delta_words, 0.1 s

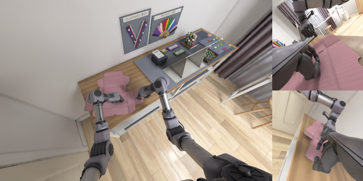R 50 672 305, -12 99 -2, -98 -12 -15, 12, tips 15 28 108, 23 65 110, 5 43 74, -11 40 66, -27 38 59. L -133 708 290, 27 96 10, -91 29 -29, 0, tips 15 -42 106, 21 -52 109, 5 -44 68, -11 -41 61, -27 -38 55. Base. Camera 1490, 0 87 49, 100 0 0

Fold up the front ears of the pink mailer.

R right 5 down 20 near 24 cw 2 tipright 1 open 8t500493500i500507500m500500500r500500500l500500500 L right 3 down 15 near 5 tipright 2t500502502i500503500m500500501r500500500l500500500
